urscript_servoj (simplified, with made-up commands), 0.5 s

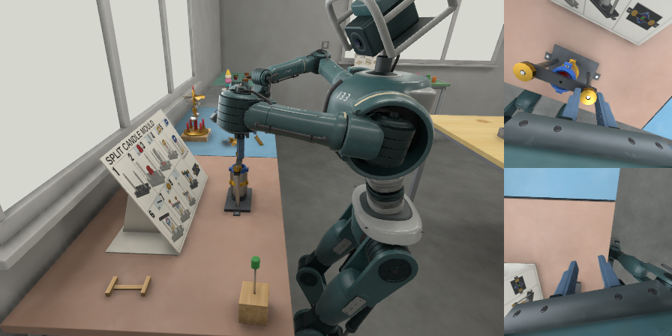R joints 124 67 -124 120 -79 82 115, 379 -297 173, -1 1 -100, -92 -39 0, 38. L joints 96 0 -95 83 97 -86 -80, 416 -85 159, -1 0 -100, 31 -95 -1, 27. Torso joints 427. Base. Camera 216 826 558, 15 -89 -44, -98 -18 2
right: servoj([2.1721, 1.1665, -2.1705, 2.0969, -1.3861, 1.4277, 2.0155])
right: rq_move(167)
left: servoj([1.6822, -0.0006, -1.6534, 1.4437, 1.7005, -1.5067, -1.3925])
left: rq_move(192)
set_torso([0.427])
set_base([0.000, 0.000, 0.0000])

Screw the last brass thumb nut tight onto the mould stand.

right: servoj([2.1706, 1.1641, -2.1704, 2.0948, -1.3857, 1.4268, 2.0153])
left: servoj([1.6609, 0.0126, -1.6293, 1.4581, 1.6596, -1.5193, -2.5224])
left: rq_move(209)
set_base([0.000, 0.000, 0.0003])
